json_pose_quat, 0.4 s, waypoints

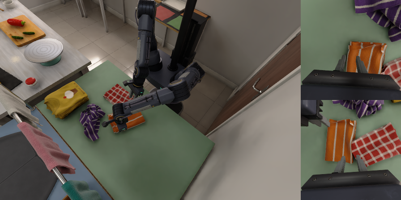R 430 -14 915, 37 -3 -93, -25 -96 -7, 34. L 614 58 862, 6 -6 -100, -41 -91 3, 32. Base. Camera 773 366 1747, -43 -29 -86, -65 75 7
{"right": {"position": [0.430, -0.014, 0.915], "rotation": [0.012, -0.973, 0.133, -0.187], "gripper": 0.034}, "left": {"position": [0.614, 0.058, 0.862], "rotation": [0.023, 0.977, -0.209, 0.036], "gripper": 0.032}, "base": [0.000, 0.000, 0.000]}

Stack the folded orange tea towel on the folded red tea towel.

{"right": {"position": [0.467, 0.122, 0.852], "rotation": [-0.041, -0.960, 0.204, -0.186]}, "left": {"position": [0.613, 0.058, 0.850]}}
